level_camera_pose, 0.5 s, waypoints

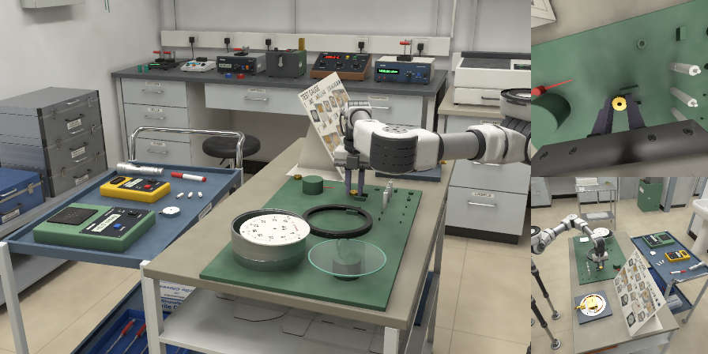R 238 597 1501, 0 100 0, 94 0 -35, 22. Base. Camera 632, -1 35 94, 100 2 0
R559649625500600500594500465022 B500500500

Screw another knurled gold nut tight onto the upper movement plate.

R562629628501600500594499466000
